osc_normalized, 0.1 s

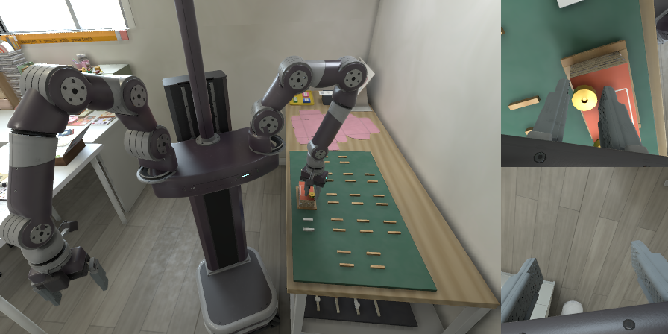R 341 -411 1034, 0 0 -100, 0 100 0, 94. L 108 367 877, -1 0 -100, -80 -60 1, 33. Base. Camera 792 -99 1621, -77 23 -59, 33 94 -5

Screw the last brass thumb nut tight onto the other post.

[0.000, 0.000, 0.000, 0.000, 0.000, 0.000, -1.00, -0.002, 0.002, 0.001, 0.005, 0.000, 0.324, 0.30, 0.000, 0.000, 0.000]
